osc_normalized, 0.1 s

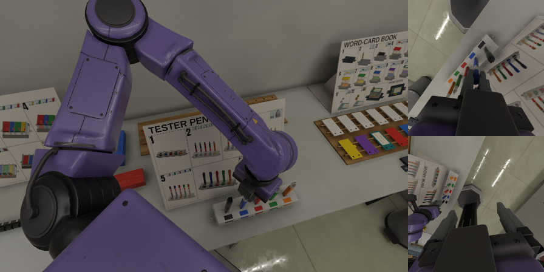R 380 -188 416, 0 0 -100, 0 -100 0, 94. L 328 56 159, 0 0 -100, 15 99 0, 15. Base. Head 36 54. Camera 109 43 671, 47 35 -81, 59 -81 0

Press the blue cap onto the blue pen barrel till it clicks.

[0.000, 0.000, 0.000, 0.000, 0.000, 0.000, -1.00, 0.000, 0.001, -0.014, 0.000, 0.000, 0.000, 1.00, 0.000, 0.000, 0.000, 0.000, 0.000]
